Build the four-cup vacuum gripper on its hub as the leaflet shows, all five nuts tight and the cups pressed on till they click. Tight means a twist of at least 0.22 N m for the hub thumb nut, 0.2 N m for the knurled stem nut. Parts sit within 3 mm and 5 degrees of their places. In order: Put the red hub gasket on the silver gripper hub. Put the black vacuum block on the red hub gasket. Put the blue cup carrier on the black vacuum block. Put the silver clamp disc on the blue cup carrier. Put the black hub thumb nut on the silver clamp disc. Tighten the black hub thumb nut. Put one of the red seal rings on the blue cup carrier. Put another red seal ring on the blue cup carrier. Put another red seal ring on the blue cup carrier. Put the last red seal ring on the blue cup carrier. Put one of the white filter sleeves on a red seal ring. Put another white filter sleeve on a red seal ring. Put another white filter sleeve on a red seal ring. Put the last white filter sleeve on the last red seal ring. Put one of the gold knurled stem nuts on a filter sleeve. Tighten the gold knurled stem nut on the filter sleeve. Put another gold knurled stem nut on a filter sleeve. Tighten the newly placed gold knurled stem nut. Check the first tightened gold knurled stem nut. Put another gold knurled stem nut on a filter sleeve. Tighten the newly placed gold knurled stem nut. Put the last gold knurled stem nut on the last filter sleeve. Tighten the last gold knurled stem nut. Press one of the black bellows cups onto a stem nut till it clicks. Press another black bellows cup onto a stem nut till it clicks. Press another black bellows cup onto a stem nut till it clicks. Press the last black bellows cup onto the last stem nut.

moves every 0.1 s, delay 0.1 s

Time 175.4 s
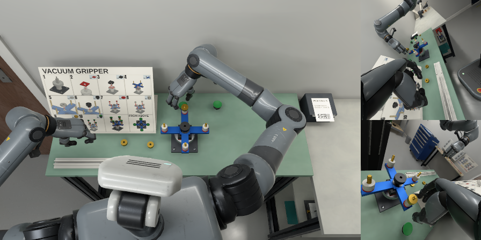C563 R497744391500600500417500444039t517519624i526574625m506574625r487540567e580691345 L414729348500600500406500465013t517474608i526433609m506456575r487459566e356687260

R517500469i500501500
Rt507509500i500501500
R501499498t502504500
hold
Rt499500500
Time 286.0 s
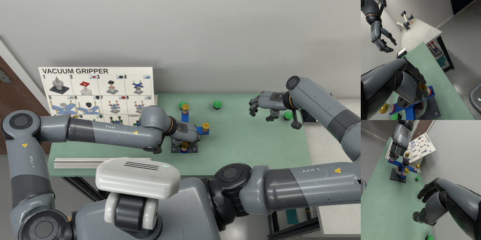C563 R571729373500600500413500550036t517521623i526573625m506573625r487540567e596633290 L505743351499600500401499490016t517476624i524445625m506442623r487458557e396672331

L496500501t500502500
Lt500503500i500500499m500499499
L497501500i500499499m500499499
Lt500504499i501494499m500495499r500501501
L498500500t500506499i502484499m500488500r500501505
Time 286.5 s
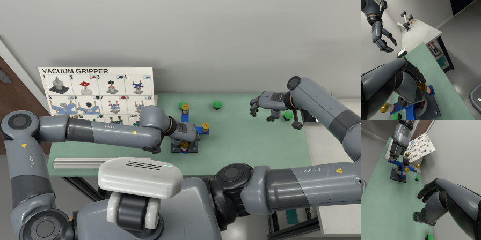C563 R572729373500600500413499550036t517521623i526573625m506573625r487540567e596633290 L504743351500600500400500490023t517479624i525440625m506438623r487458557e395672330

R499500500 Lt500502500i502483499m500487501
R500500500 Lt500499500i501490500m500492501r500501506
Li500499500m500499501r500501505
Lt500498500r500501504
hold
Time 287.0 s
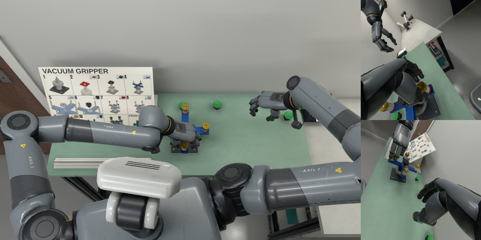C563 R572729373500600500413499550036t517521623i526573625m506573625r487540567e596633290 L504743351500600500400500490038t517480623i526426624m506426624r487460565e395672330

L500500500t500499500r500500501
hold
Lt500498500i500501500m500503500r500500501
L499499500t500496500i500503500m500505500
Lt500496500m500505500
L499500500t500496500i500503500m500505500
Lt500496500i500503500m500505500
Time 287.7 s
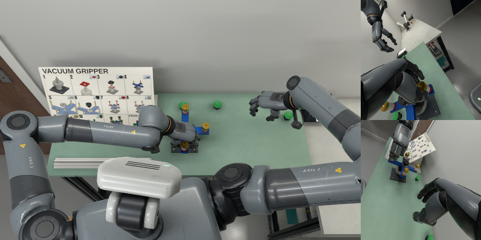C563 R572729373500600500413499550036t517521623i526573625m506573625r487540567e596633290 L503743352500600500400500490028t517476623i526430624m506433625r487460567e394672330

Lm500505500
Lt500496500i500503501m500505500
L503500499t500496500i500503501m500500499
L506500499t500501500i500504500m500499499
L506500500i499506500
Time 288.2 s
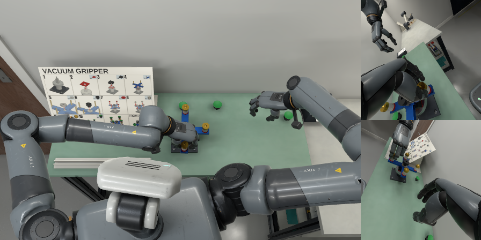C563 R571729373500600500413500550036t517521623i526573625m506573625r487540567e596633290 L504743351499600500400500490023t517475624i525434625m506436624r487460567e395672330

Li499506500
Li500505500
Li499506500
Li499506500
Li499506500
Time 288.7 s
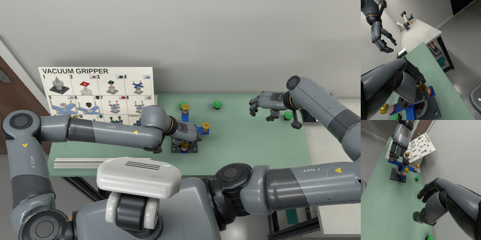C563 R571729373500600500413500550036t517521623i526573625m506573625r487540567e596633290 L505743351500600501400500490023t517478624i524443625m506435624r487460567e396672331

Lt500495499i500502499
Lt501482496i499507497m500505498r500500498
L501501500t503469491i499512494m500511496r500500497
Lt504461486i499517492m500515494
Lt504463486r500500497
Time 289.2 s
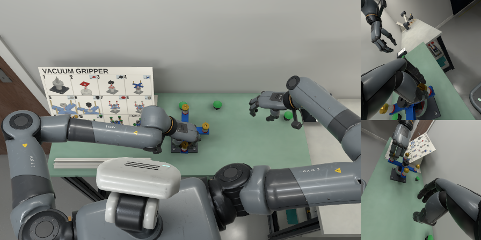C563 R571729373500600500413500550036t517521623i526573625m506573625r487540567e596633290 L505743351499600500401500490016t517475624i524444625m506441622r487460564e396673331

Lt504464486i498519492r500500497
Lr500500497
Lr500500497
L503500501r500500497
hold
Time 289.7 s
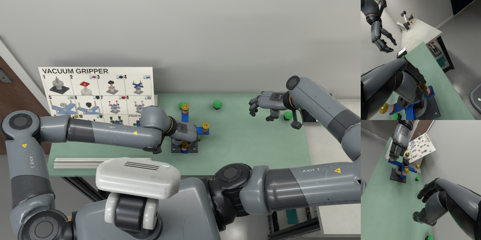C563 R571729373500600500413500550036t517521623i526573625m506573625r487540567e596633290 L505743351499600500401499490016t517475624i524445625m506441622r487460560e396673331

Lr500499498
hold
hold
Lr500499499
hold
L503500501
Lr500499499
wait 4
L503500501
hold
Lt503472491i499514494m500508497
L499499501t501490498i500505498m500503499
L496499501t500501500i500499500m500499500
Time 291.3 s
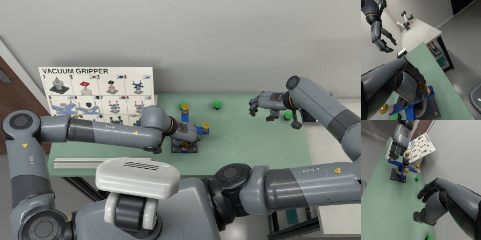C563 R571729373500600500413500550036t517521623i526573625m506573625r487540567e596633290 L505743351499600500401500490016t517475624i524444625m506441623r486457556e396673331

L496500501t500502500
Lt500502499i500500499m500499499
L497501500t500502499i500499499m500499499
Lt500504500i501495499m500495500r500501502
Lt500506500i502484499m500488501r500501505
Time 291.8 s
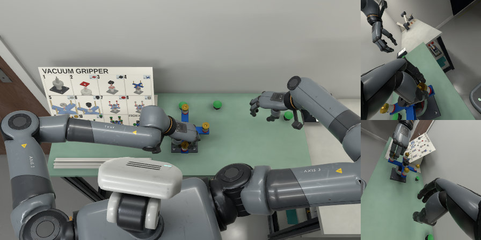C563 R572729373500600500413499550036t517521623i526573625m506573625r487540567e596633290 L504743351500600500400500490023t517477623i525440625m506437623r486457556e395673330

R499500500 Lt500503501i502484499m500486502r500501505
Lt499500500i501490499m500492501r500501505
R500500499 Lt500498500i500499500m500500501r500501505
Lr500501505
Li500502501
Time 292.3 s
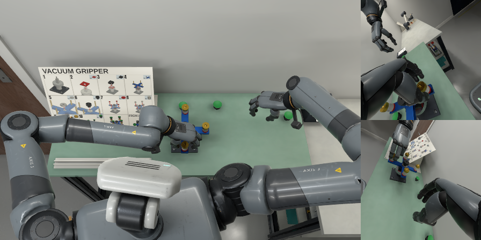C563 R571729373500600500413500550036t517521623i526573625m506573625r487540567e596633290 L504743351500600500400500490038t517480623i526426624m506426625r487460564e395672330

Lt500499500
hold
Lt500498500i500503500m500503500
L500499500t500496500i499506500m500505500
L499499500t500496500m500505500
Lt500496500i499506500m500505500
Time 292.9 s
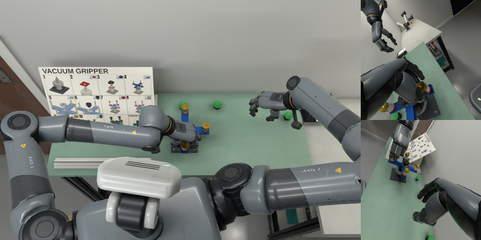C563 R571729373500600500413499550036t517521623i526573625m506573625r487540567e596633290 L504743352500600500400500490028t517476623i525432625m506431625r487460567e395672330

Lt500496500i499506500m500505500
Lt500496500i499506500m500505500
L501501500t500496500i499506500m500506500
L504501500t500496500i500501499m500500499
L506500499t501488497i500506498m500506497r500500499
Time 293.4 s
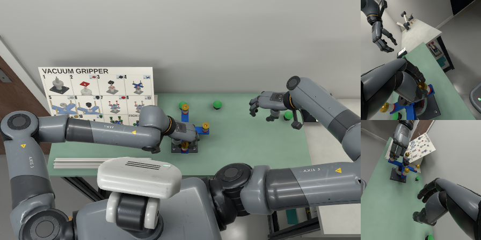C563 R571729373500600500413499550036t517521623i526573625m506573625r487540567e596633290 L504743351500600500400500490020t517474624i525439625m506437625r487460567e395673330

L505500500t503474491i499511496m500510495r500500497
R501500501 Lt504464485i499516494m500515493e504497502
Lr500500497
Lt504465486i499515494m500515494r500500497
Lr500500497
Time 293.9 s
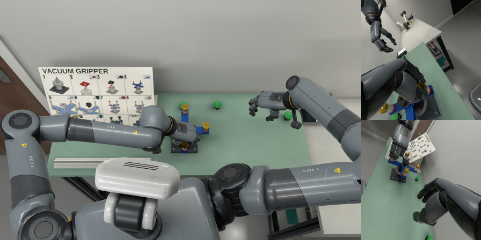C563 R571729373500600500413500550036t517521623i526573625m506573625r487540567e596633290 L505743351499600500401499490016t517473624i524443624m506440623r487460563e396672331

Lm500514494r500500497
Lt504464485r500500497
L504500501
Lr500499498
hold
hold
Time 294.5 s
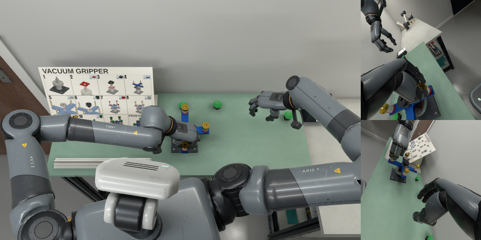C563 R571729373500600500413500550036t517521623i526573625m506573625r487540567e596633290 L505743351499600500401499490016t517474624i524443624m506440624r487458558e396672331

Lr500499499
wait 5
Lt502473491i499510496m500510495r500499499
L500499501t500490498i500503499m500504499r500500499
L497499501t500501500i500499500m500499500r500501500
L497500501i500499500m500499500r500501501
Lt500502500i500499500m500499500
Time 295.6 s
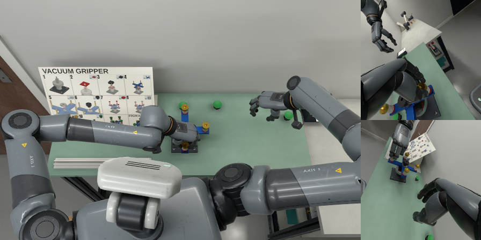C563 R572729373499600500413499550036t517521623i526573625m506573625r487540567e596633290 L505743351500600501400500490020t517475624i525440624m506438624r487458557e395672331

Lt500502500i500499500m500499500
L498501500t500505500i501494500m500495500r500500501
R499500500 L498501500t500506500i501488500m500490500r500501505
Lt500503500i501486500m500489500r500501505
Li501492500m500494500r500501506
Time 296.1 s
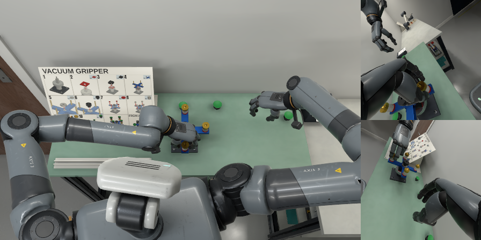C563 R571729373500600500413499550036t517521623i526573625m506573625r487540567e596633290 L504743352500600500400500490035t517480624i526429624m506428625r487459561e395672330

Lt500499500i500498500m500499500r500500505
Li500502500r500500504
hold
hold
L501488500
L500476500
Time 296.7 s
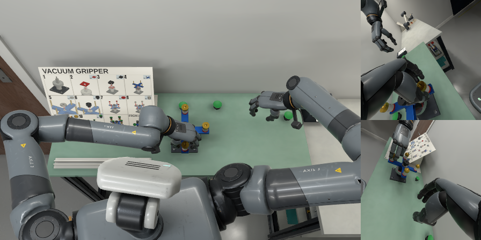C563 R571729373500600500413500550036t517521623i526573625m506573625r487540567e596633290 L504742351500600500400500490036t517480624i526428624m506427624r487460566e395671330

L496475500
L488480499
L470489498500498500500
L452496499500497500500
L439502498499496500500e453490464
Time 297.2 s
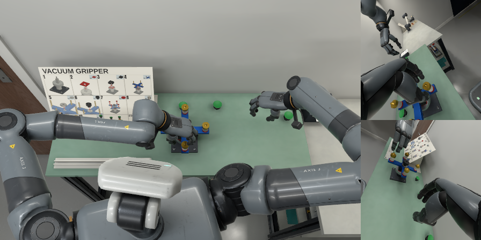C563 R572729373499600500413499550036t517521623i526573625m506573625r487540567e596633290 L495732351500600501401500488036t517480624i526428624m506427624r487459567e383665323

R497499500t500497500i500503500m500503499 L433505497499494500500e453489456
R489501505t500494500i501506500m500506499 L431507497500493500500e457491450
R478504511 L431509497500493501500e461490446
R462507520 L431510498499494501500e469490446
R450510526 L431511499499494500500e477490448
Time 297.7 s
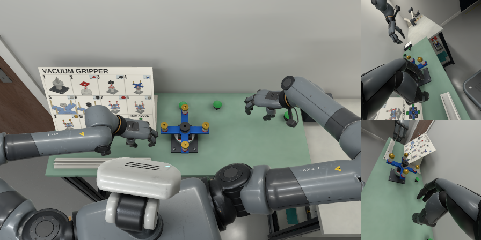C563 R565730376500600500413500550046t517516623i526578625m506578624r487540567e597634296 L459735349500600501403500477036t517480624i526428624m506427624r487459567e362659296

R443512529500496500500 L431512499499493500500
R440513530501492500500 L431511499499494501500
R440516531501488500500 L437510499499495501500
R441518531501485500500 L446509499500496501500
R442522530501483500500 L461506500
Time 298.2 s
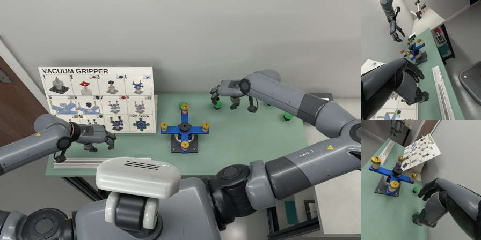C563 R533737391500600499407500537048t517515623i526579625m506579624r487540567e599653320 L423741348501600501406501467036t517480624i526428624m506427624r487459567e356655272

R444526529501482500500 L474504500499499501500
R447532528501483500500e472547550 L487502500
R453538524501484500500 L496501500
R464543518501487500500 L500500500
R478543511501490500500
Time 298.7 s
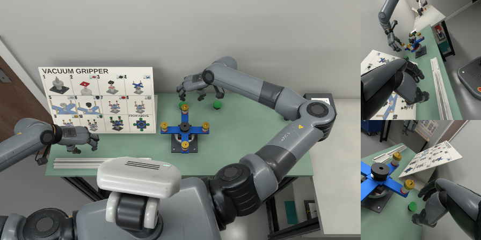C563 R505754405500600499400500507048t517515623i526579625m506579624r487540567e584678345 L414742348500600500406500465036t517480624i526428624m506427624r487459567e356655269

R491535504
R498522501501498500500
R501511500
R501504500
R500501500
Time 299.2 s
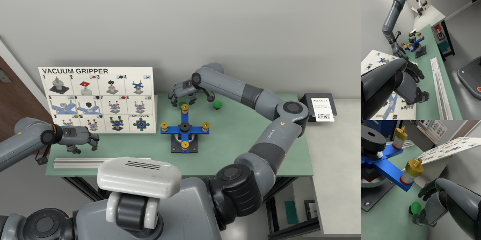C563 R502768407500600500400500499048t517515623i526579625m506579624r487540567e579686348 L414742348500600500406500465036t517480624i526428624m506427624r487459567e356655270

hold
hold
hold
R499509500
R498517500t500504500i500497500m500498500
R499518500t500509500i499492500m500492500
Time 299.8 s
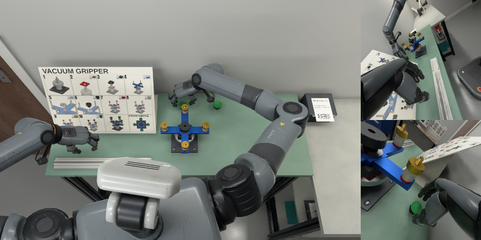C563 R501770407500600500400500499048t517515623i526579625m506579624r487540567e577688348 L414742347500600500406500465036t517480624i526428624m506427624r487459567e356655270

R500513501t500512500i499488500m500489500
R500507500t500511500i499488500m500489500
Rt500501500i500499500m500500501
Rt501503499i500499499m500500499r500500498
Rm500501499r500500497
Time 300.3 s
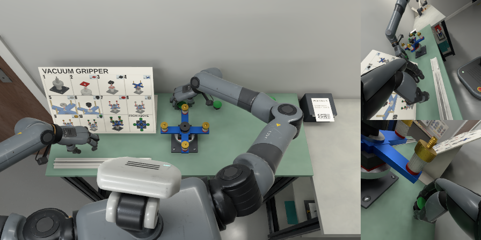C563 R501775407500600500400500499028t516525623i525569625m506569625r487540567e576690348 L414742348500600500406500465036t517480624i526428624m506427624r487459567e356655270

Rt501505499i500497499m500497499
Ri500497500r500500497
Rt500503500r500500497
hold
Rr500501498
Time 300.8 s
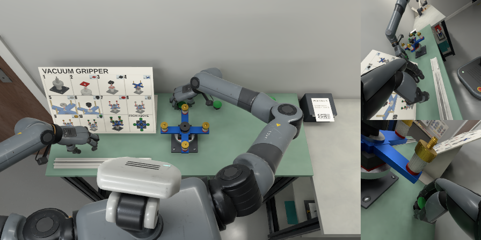C563 R501775407500600500400500499025t517527623i525568625m506568624r487540562e576690348 L414742348500600500406500465036t517480624i526428624m506427624r487459567e356655270

R500500500t500504499r500501498
Ri500497499
hold
R500498500
R500487500e503490501
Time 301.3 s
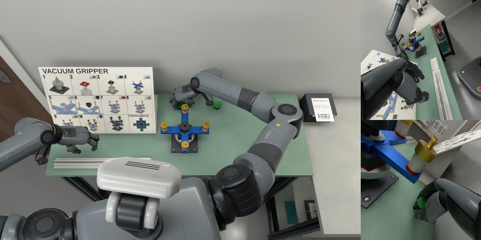C563 R501775407500600500400500499024t516527623i525567624m506568624r487541560e576690348 L414742348500600500406500465036t517480624i526428624m506427624r487459567e356655270

R500472499
R501454497
R501441495
R501434490
R501433484e518464487
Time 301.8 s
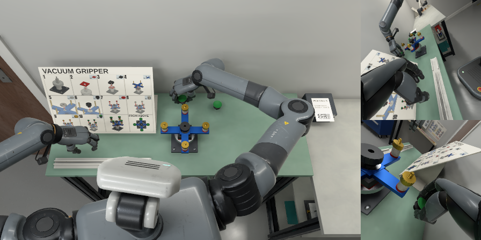C563 R501753406500600501400500500024t516527623i525567624m506568624r487541560e584677345 L414742348500600500406500465036t517480624i526428624m506427624r487459567e356655270

R502440475e518464483 Le501496502
R502450468
R502472467
R503493472
R502507484
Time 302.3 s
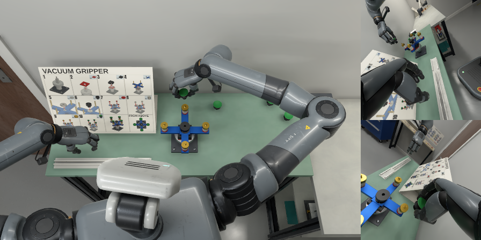C563 R503729391500600501400500500024t516527623i525567624m506568624r487541560e592662335 L414742347500600500406500465036t517480624i526428624m506427624r487459567e356654270

R500512495
R499510500
R500505501
hold
hold
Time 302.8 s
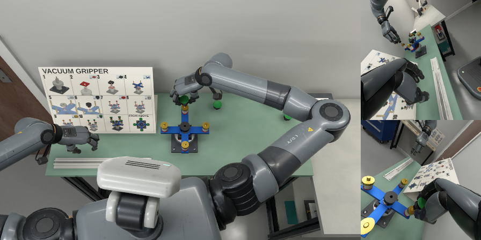C563 R503733389500600500400500500024t516527623i525567624m506568624r487541560e592663335 L414742348500600500406500465036t517480624i526428624m506427624r487459567e356654270

R500500499
hold
hold
R501501499502500503500
R502502498504500506500
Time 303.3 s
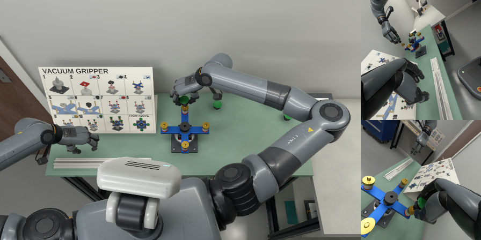C563 R503733389499600500400499500024t516527623i525567624m506568624r487541560e593663334 L414742348500600500406500465036t517480624i526428624m506427624r487459567e356654270

R503504499505500506500
R503505499505500505500
R501506500503500503500
R499507500
R499505501
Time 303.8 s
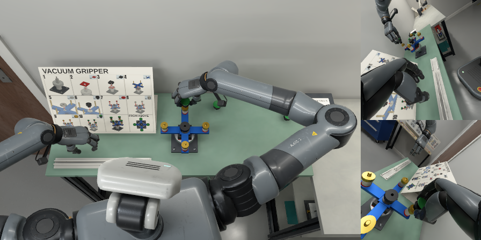C563 R504735389491599507400491499024t516527623i525567624m506568624r487541560e595663331 L414742347500600500406500465036t517480624i526428624m506427624r487459567e356654270

R500502500t501503500i500498500m500499500
hold
hold
R500501500t502507498i500496499m500497499
R500503500t502518495i499491498m500492498
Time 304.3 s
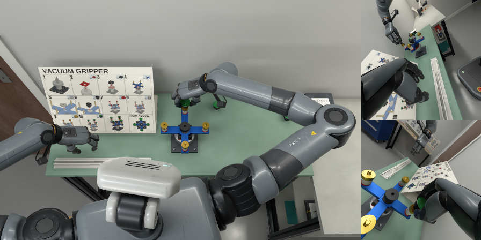C563 R504736389491599507400491499025t517527623i525568625m506568624r487541560e595663332 L414742347500600500406500465036t517480624i526428624m506427624r487459567e356654270

R500504500t504529490i499485496m500487495
R500503500t504532487i499482494m500485494r500501498
R500504500t504532487m500485494
R500507499i499482494r500501498
R500509499
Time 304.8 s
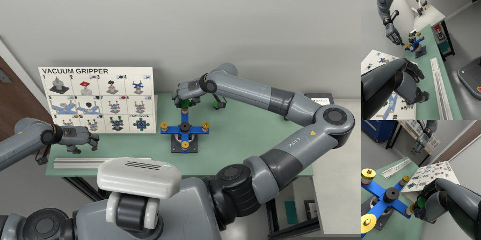C563 R504738389491599507400491499022t517529623i525567624m506567624r487542558e595664332 L414742347500600500406500465036t517480624i526428624m506427624r487459567e356654270

R500512500r500501499
R500513500
R500513500
hold
R500512500
R500507500
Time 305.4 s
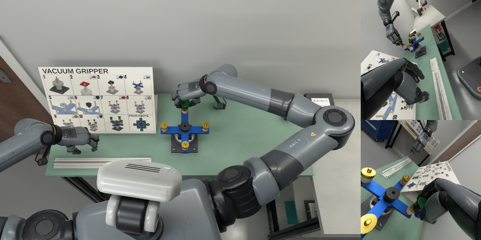C563 R503738389490599508400490500022t516529623i525567624m506567624r486543557e595664332 L414742347500600500406500465036t517480624i526428624m506427624r487459567e356654270

R500503500
R500500500
R500498500
R500497500
hold
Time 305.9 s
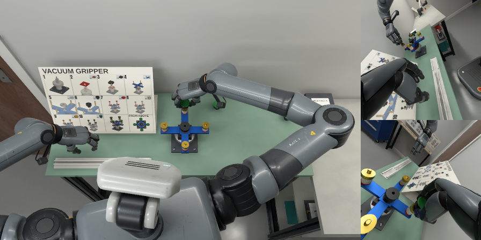C563 R503738389491599507400491499022t516529623i525567624m506567624r486543557e595664332 L414742348500600500406500465036t517480624i526428624m506427624r487459567e356654270

hold
R500499499
R500501499t503525491i499487496m500488495
Rt501509498i500495499m500496499
Rt500499500i500501500m500501500
Rt500499500i500501500m500501500
Rt500498500i500502500m500502500
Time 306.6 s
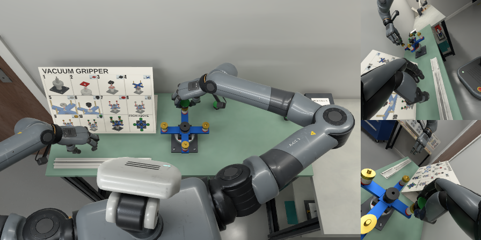C563 R503738389491599507400491499025t516527623i525568625m506568625r486543557e595664332 L414742348500600500406500465036t517480624i526428624m506427624r487459567e356654270

Rt500498500i500502500m500502500
R500500500t500494500i501506500m500505500r500499501
Rt501491500i501507500m500509500r500499505
Rt501493500i500505500m500506500r500497507
R500500500m500502500r500498507
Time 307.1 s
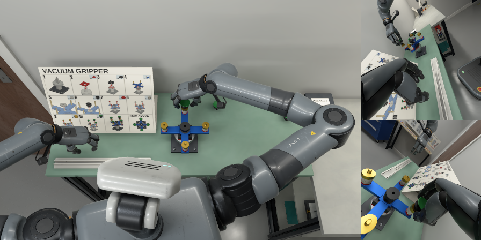C563 R503738389491599507400491499041t517519623i526576625m506577625r487541561e595664332 L414742348500600500406500465036t517480624i526428624m506427624r487459567e356654270

Rr500499505
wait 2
Rr500500501
hold
R500498500
R500489500
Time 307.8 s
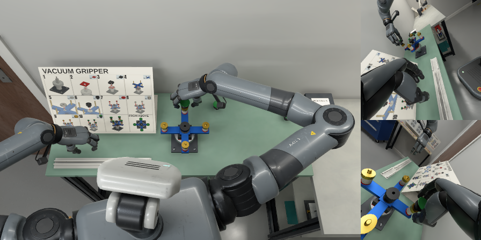C563 R503738389491599507400491499042t517517623i526576625m506576625r487540567e595664332 L414742348500600500406500465036t517480624i526428624m506427624r487459567e356654270

R500478500t500497500i500503500m500503500
R503471501
R508471504m500503500
R521482512499500499500
R535498519498500499500e500494498
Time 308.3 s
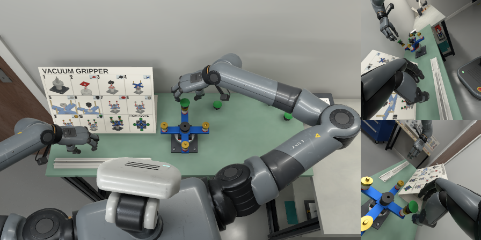C563 R508725391491599507400491499048t517515623i526579625m506579625r487540567e596659329 L414742347500600500406500465036t517480624i526428624m506427624r487459567e356654270

R543515524498500498500
R546527527498500497500
R544538525497500497500
R539544522497500497500
R532551518498500496500
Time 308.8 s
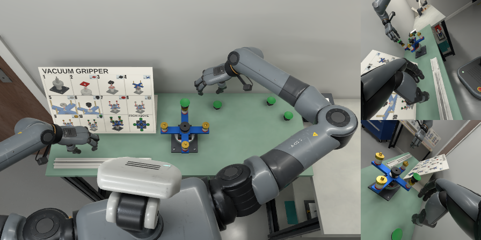C563 R531741404495600502400495499048t517515623i526579625m506579625r487540567e595665332 L414742348500600500406500465036t517480624i526428624m506427624r487459567e356654270

R524554514498500496500
R515551509
R508545505500500498500e491522510
R503532502e493513507
R501519500
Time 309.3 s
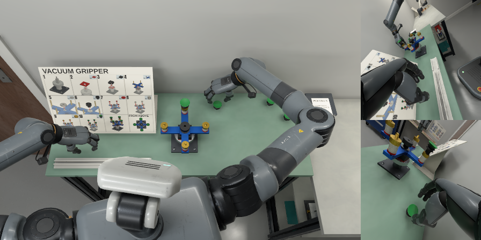C563 R538766409499600500400499499048t517515623i526579625m506579625r487540567e590678338 L414742348500600500406500465036t517480624i526428624m506427624r487459567e356654270

R500509499
hold
R500500500
R500500500
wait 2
R499508500
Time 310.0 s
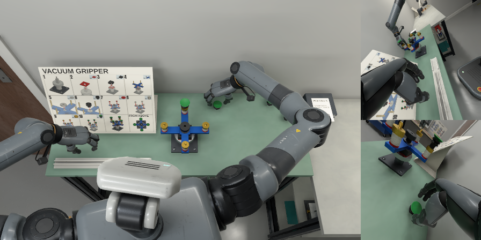C563 R538768409500600500400500499048t517515623i526579625m506579625r487540567e589679338 L414742348500600500406500465036t517480624i526428624m506427624r487459567e356654270

R499516501t500503501i500497500m500497500
R500518500499500500500t500509501i499492500m500491500
R500513501t500512500i499488500m500488500
R500507500t500512500i499488500m500488500
Rt500503499i500498499m500498499
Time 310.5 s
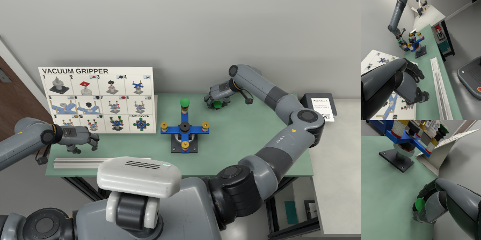C563 R538775409500600500400500499027t517525624i525568625m506568625r487540567e587684340 L414742348500600500406500465036t517480624i526428624m506427624r487459567e356654270

Rt500504499i500499499m500499499r500500497
hold
Rt501505499i500496500m500497500r500500497
Rr500500497
Rr500500497
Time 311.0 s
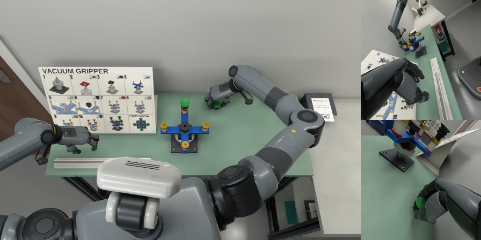C563 R538775409500600500400500499025t517526623i525568625m506567624r487540563e587684340 L414742348500600500406500465036t517480624i526428624m506427624r487459567e356654270

hold
Rr500501498
Rt500505499
hold
hold
R500487500
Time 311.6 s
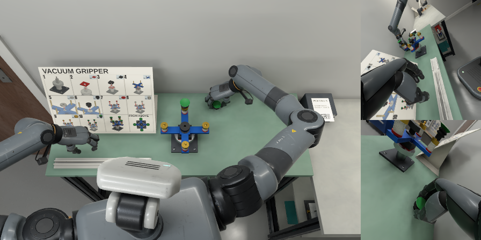C563 R538775409500600500400500499024t517527623i525567625m506566624r487541560e587684340 L414742348500600500406500465036t517480624i526428624m506427624r487459567e356654270

R499472499500498500500
R497454498501496500500
R493442495500494500500e509468494
R487436490500492500500
R480437486499490500500
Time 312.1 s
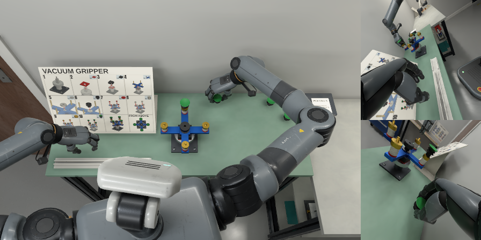C563 R536754408500600501400500492023t517527623i525567625m506566624r487541560e592671336 L414742348500600500406500465036t517480624i526428624m506427624r487459567e356654270

R472440481499489500500
R465446476499488500500m500497499
R458456470499487500500
R452464466499487500500
R448475464500488500500e494495508
